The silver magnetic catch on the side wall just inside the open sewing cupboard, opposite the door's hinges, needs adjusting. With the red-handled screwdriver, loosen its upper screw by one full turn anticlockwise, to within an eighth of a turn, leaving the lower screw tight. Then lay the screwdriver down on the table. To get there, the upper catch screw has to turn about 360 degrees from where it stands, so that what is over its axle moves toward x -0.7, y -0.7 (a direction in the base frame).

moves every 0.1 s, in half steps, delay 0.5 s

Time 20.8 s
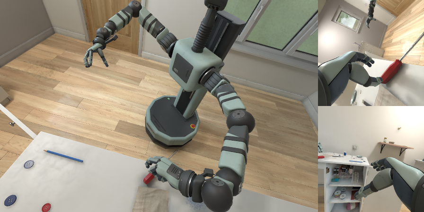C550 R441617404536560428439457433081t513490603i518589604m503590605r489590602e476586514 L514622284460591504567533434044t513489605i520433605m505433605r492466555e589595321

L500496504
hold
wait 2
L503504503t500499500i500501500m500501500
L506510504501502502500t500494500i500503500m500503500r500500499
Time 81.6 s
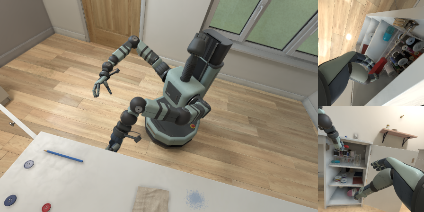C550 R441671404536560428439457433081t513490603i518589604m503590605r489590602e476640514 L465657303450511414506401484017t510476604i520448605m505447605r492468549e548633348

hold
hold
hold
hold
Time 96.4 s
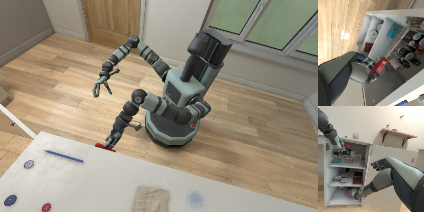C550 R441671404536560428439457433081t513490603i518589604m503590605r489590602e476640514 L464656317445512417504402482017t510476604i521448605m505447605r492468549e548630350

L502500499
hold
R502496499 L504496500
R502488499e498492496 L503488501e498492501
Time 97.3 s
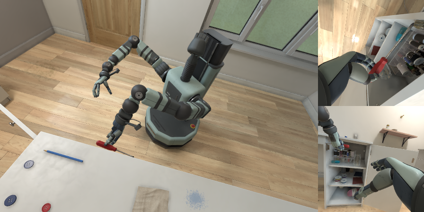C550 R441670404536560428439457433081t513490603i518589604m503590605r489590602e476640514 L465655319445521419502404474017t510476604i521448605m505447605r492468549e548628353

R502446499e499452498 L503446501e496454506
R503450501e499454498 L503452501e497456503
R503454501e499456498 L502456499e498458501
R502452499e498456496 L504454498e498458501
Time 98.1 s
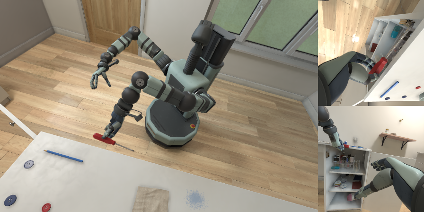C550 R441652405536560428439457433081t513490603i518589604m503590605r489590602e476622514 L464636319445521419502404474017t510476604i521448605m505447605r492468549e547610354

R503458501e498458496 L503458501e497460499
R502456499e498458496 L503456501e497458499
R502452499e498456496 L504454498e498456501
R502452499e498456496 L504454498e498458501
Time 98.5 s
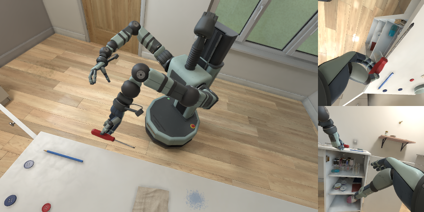C550 R441643404536560428439457433081t513490603i518589604m503590605r489590602e476613514 L464627319445521419502404474017t510476604i521448605m505447605r492468549e547601354

R504454500e498456496 L503454501e496458502
R504456500e498456496 L503456501e498458501
R503454501e498456496 L503456501e498458501
R502456499e498456496 L504456498e498460501
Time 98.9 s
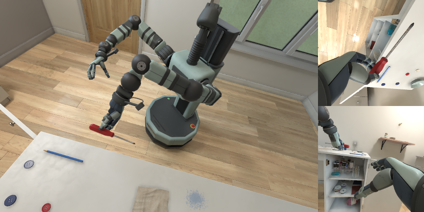C550 R441634404536560428439457433081t513490603i518589604m503590605r489590602e476604514 L464618319445521419502404474017t510476604i521448605m505447605r492468549e547591354

R502458499e498458496 L504458498e497460499
R502464499e496460495 L504466500e499462494
R503474501e496468495 L503474501e499470494
R503486501 L503486501
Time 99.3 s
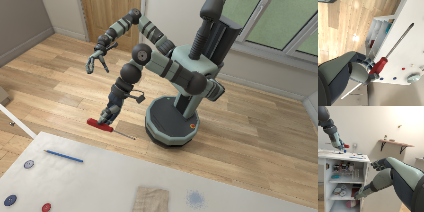C550 R441624405536560428439457433081t513490603i518589604m503590605r489590602e476594514 L464609319445521419502404474017t510476604i521448605m505447605r492468549e547582354

hold
R502496499
hold
hold
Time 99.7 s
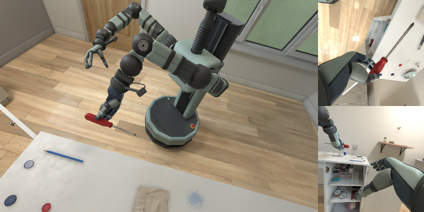C550 R441617404536560428440456433081t513490603i518589604m503590605r489590602e476586514 L465601319445521419502404474017t510476604i521448605m505447605r492468549e548574353

hold
L511500495506500499500
L519504489512500497500
L536510477520498495500
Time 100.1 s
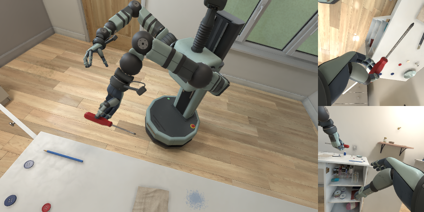C550 R441617404536560428439457433081t513490603i518589604m503590605r489590602e476586514 L464601319445521419502404474017t510476604i521448605m505447605r492468549e548574353

L549516467529496491500
L562524458539494489500
L569526453543494489500
L566524457541494488500
L559522460537494490500
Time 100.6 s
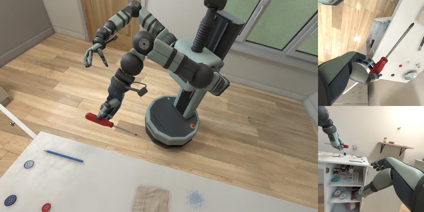C550 R441617404536560428439457433081t513490603i518589604m503590605r489590602e476586514 L467602317445526421500405468017t510476604i521448605m505447605r492468549e550573351

L550520466533496491500e476510515
L549518467532496494500e486510504
L550516466532496492500e495510494
L556520463533494491500
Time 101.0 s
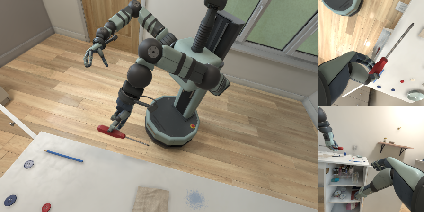C550 R441617404536560428439457433081t513490603i518589604m503590605r489590602e476586514 L479608308451551429495417444017t510476604i521448605m505447605r492468549e553572349

L563528456539494489500
L570532451543494489500
L570534451541496488500
L563536460535496490500e507582444
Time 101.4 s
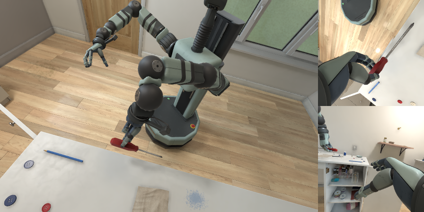C550 R441617404536560428439457433081t513490603i518589604m503590605r489590602e476586514 L489612301457569442492433426017t510476604i521448605m505447605r492468549e550573351

L551538472525498493500e504576456
L536540483515498495500e505552473
L523536494e508516488
L515530500e508496494
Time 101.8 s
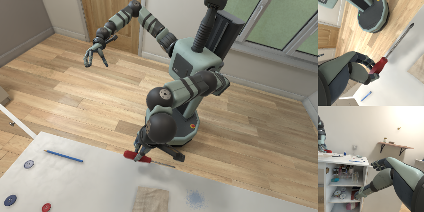C550 R441617404536560428439457433081t513490603i518589604m503590605r489590602e476586514 L502619292466586463490457410017t510476604i521448605m505447605r492468549e553581342

L508520503e504492500
L504518505
L503514503
L503510501
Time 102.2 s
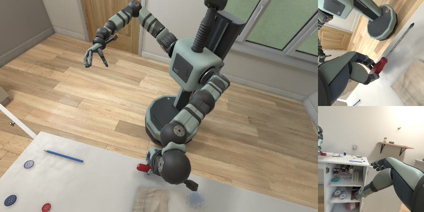C550 R441617404536560428439457433081t513490603i518589604m503590605r489590602e476586514 L511627287471593477490473404017t510476604i521448605m505447605r492468549e554591335

L503506503
L502504504
hold
hold
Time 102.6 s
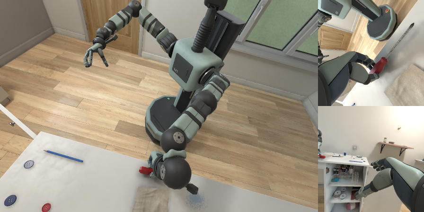C550 R441617404536560428439457433081t513490603i518589604m503590605r489590602e476586514 L512632287471593477490473404017t510476604i521448605m505447605r492468549e555590335

Lt505472489i498513495m499514494
Lt502488497i499505499m500506498
L503502501t500501500i499500500m501500500
Li500499500m500499500
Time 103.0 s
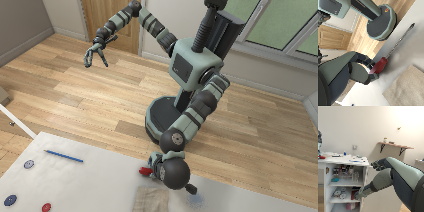C550 R441617404536560428439457433081t513490603i518589604m503590605r489590602e476586514 L512633287471593476490472404017t510476604i521448605m505447605r492468549e555590335

Lm500499500
Lt500500499i500499500m500499500
Lt500501500i500498500m500498500
Lt501506500i500493500m500494500r500500501
Lt502508500i500490500m500490500r500499504
Lt502509500i500486500m500489500
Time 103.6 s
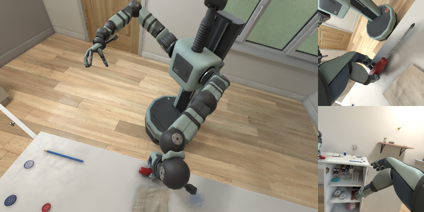C550 R441617404536560428439457433081t513490603i518589604m503590605r489590602e476586514 L512633287471593476490473404021t510479604i521446605m505445605r492468549e555590335

Lt502507500i500484500m500492500r500499504
Li499485500r500499503
Li499486500r500499502
Li500488500
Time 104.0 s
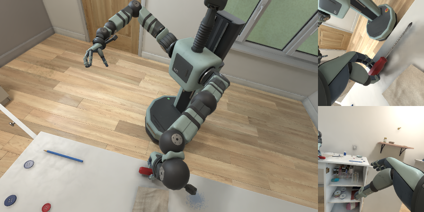C550 R441617404536560428439457433081t513490603i518589604m503590605r489590602e476586514 L512633286471593476490473404030t511484604i520442605m505439605r492468551e555590335

hold
Li501490500
L501504502
L501502502i502491500
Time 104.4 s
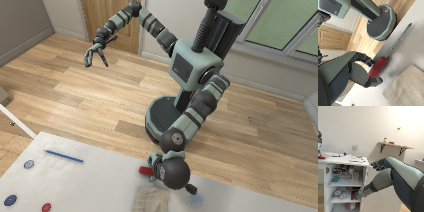C550 R441617404536560428439457433081t513490603i518589604m503590605r489590602e476586514 L512633287471593476490472404046t512490604i519432604m505431605r492467555e555590335

L501502502i502492500
L502498504i502494500
L503494503
L503486503i502497501
L502474504i500505501
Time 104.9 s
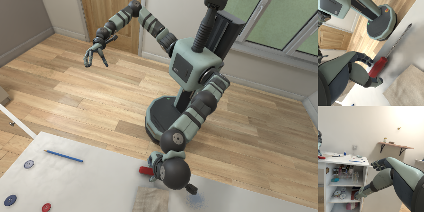C550 R441617404536560428439457433081t513490603i518589604m503590605r489590602e476586514 L512632287471593477490473404049t513491604i519428605m505431605r492467555e555590335

L502462510498500501500i499509500
L503456516496500502500
L504450529492500502500
L505446540488500503500
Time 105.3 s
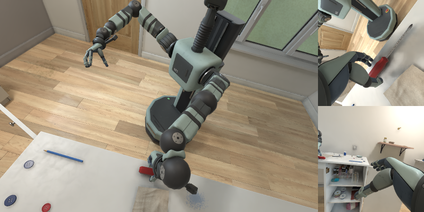C550 R441617404536560428439457433081t513490603i518589604m503590605r489590602e476586514 L512631287471593477490473404052t513491604i521422605m505431605r492467555e555590336

L506442552482500504500i500501500
L508442560478500506500
L510448559479502503500
L508456551483502501500e540448526
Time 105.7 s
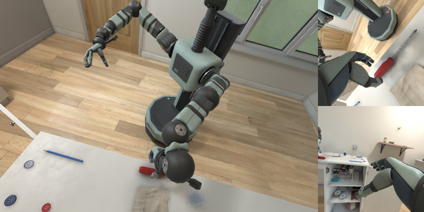C550 R441617404536560428439457433081t513490603i518589604m503590605r489590602e476586514 L512623290470592474490470405047t513491604i520431605m505431605r492467555e556583339

L506468537487500501500e539464513
L505478524492500502500e529478506
L503490512
hold
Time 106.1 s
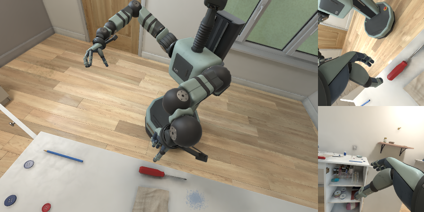C550 R441617404536560428439456433081t513490603i518589604m503590605r489590602e476586514 L514611300467586461491456410047t513491604i520431605m505431605r492467555e561566348

hold
L503500501
hold
hold
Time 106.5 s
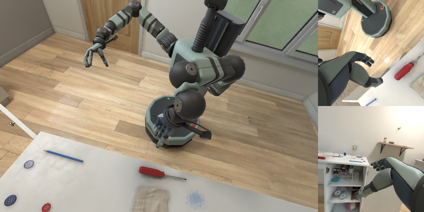C550 R441617404536560428439457433081t513490603i518589604m503590605r489590602e476586514 L514606306466583456491450414047t513491604i520431605m505431605r492467555e568560350

hold
L502500504
hold
L503500501
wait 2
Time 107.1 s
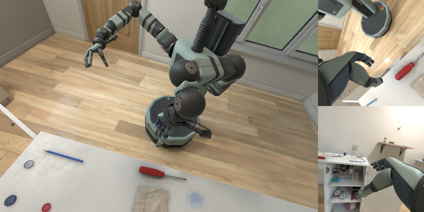C550 R441617404536560428439457433081t513490603i518589604m503590605r489590602e476586514 L514606306466583456491451414047t513491604i520431605m505431605r492467555e568560350

L503500501
hold
hold
hold
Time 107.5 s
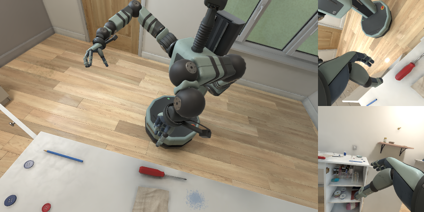C550 R441617404536560428439457433081t513490603i518589604m503590605r489590602e476586514 L514606306466583456491451414047t513491604i520431605m505431605r492467555e568560350

hold
hold
hold
hold
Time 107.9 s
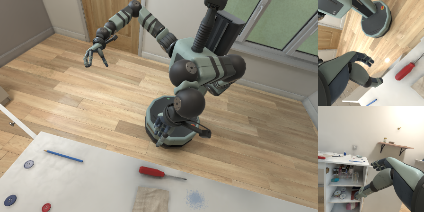C550 R441617404536560428439457433081t513490603i518589604m503590605r489590602e476586514 L514606306466583456491451413047t513491604i520431605m505431605r492467555e568560350

hold
hold
hold
hold
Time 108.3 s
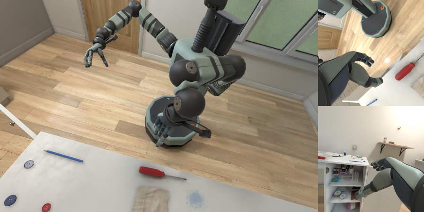C550 R441617404536560428439457433081t513490603i518589604m503590605r489590602e476586514 L514606306466583456491451413047t513491604i520431605m505431605r492467555e568560350

done
